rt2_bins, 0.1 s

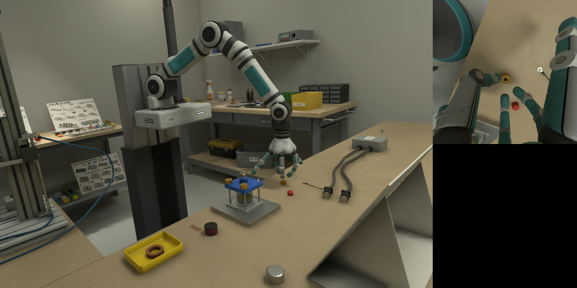R 609 141 51, 0 0 -100, 89 -45 0, 33, tips 0 -25 147, 113 -37 129, 14 20 146, -14 19 146, -112 -36 129. Camera 1165 -801 465, -68 70 -25, 73 68 -8

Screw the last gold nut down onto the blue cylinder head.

0 128 129 121 128 128 128 202 128 128 128 128 128 128 128 128 128 128 128 128 128 128 128
